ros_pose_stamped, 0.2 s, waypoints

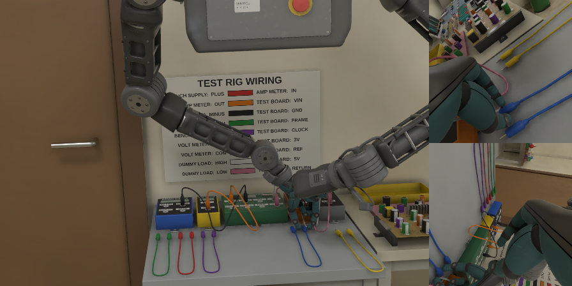R 85 -100 142, 86 -1 -51, 0 100 -2, 14, tips 15 26 125, 15 67 125, 6 43 75, -10 40 66. L 217 -122 15, 0 1 -100, 1 100 1, 6, tips 15 -32 124, 16 -61 125, 7 -44 74, -10 -41 66. Base. Camera -1296 153 610, 97 -3 -23, -4 -100 -4
right_pose: {position: {x: 0.0853, y: -0.0996, z: 0.1417}, orientation: {x: -0.004, y: 0.868, z: -0.007, w: 0.496}}
right_gripper: {position: 0.0138}
right_thumb: {thumb_x: 0.0147, thumb_y: 0.0262, thumb_z: 0.1246}
right_index: {index_x: 0.0154, index_y: 0.0669, index_z: 0.1254}
right_middle: {middle_x: 0.0058, middle_y: 0.0431, middle_z: 0.0747}
right_ring: {ring_x: -0.0098, ring_y: 0.0404, ring_z: 0.0658}
left_pose: {position: {x: 0.2170, y: -0.1224, z: 0.0150}, orientation: {x: 0.006, y: 1.000, z: 0.003, w: 0.000}}
left_gripper: {position: 0.0057}
left_thumb: {thumb_x: 0.0149, thumb_y: -0.0315, thumb_z: 0.1243}
left_index: {index_x: 0.0156, index_y: -0.0609, index_z: 0.1254}
left_middle: {middle_x: 0.0066, middle_y: -0.0436, middle_z: 0.0739}
left_ring: {ring_x: -0.0098, ring_y: -0.0405, ring_z: 0.0660}
base: {forward: 0.0000, left: 0.0000, turn_left: 0.000}

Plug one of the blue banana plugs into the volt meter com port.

right_pose: {position: {x: 0.0852, y: -0.0996, z: 0.1417}, orientation: {x: -0.004, y: 0.868, z: -0.007, w: 0.496}}
right_gripper: {position: 0.0136}
right_thumb: {thumb_x: 0.0147, thumb_y: 0.0260, thumb_z: 0.1246}
right_index: {index_x: 0.0152, index_y: 0.0666, index_z: 0.1253}
right_middle: {middle_x: 0.0057, middle_y: 0.0431, middle_z: 0.0748}
right_ring: {ring_x: -0.0098, ring_y: 0.0402, ring_z: 0.0656}
left_pose: {position: {x: 0.2165, y: -0.1220, z: 0.0139}, orientation: {x: 0.006, y: 1.000, z: 0.003, w: 0.000}}
left_gripper: {position: 0.0000}
left_thumb: {thumb_x: 0.0149, thumb_y: -0.0366, thumb_z: 0.1243}
left_index: {index_x: 0.0156, index_y: -0.0569, index_z: 0.1253}
left_middle: {middle_x: 0.0066, middle_y: -0.0437, middle_z: 0.0737}
left_ring: {ring_x: -0.0098, ring_y: -0.0407, ring_z: 0.0656}
